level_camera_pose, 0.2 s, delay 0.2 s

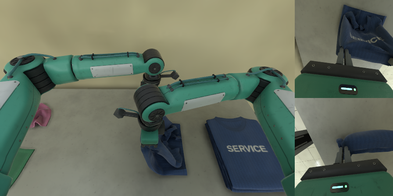R 7 447 216, -1 100 0, 2 0 100, 5. L 18 448 401, 0 100 -1, -2 -1 -100, 4. Base. Head 0 46. Camera 1475, 0 72 69, 100 0 0
R502612304499600500502500600005 L505612350500600499498499400004 B500500500 E500500

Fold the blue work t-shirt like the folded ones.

R510602304500600500502500600003 L513602351500600499498499400002
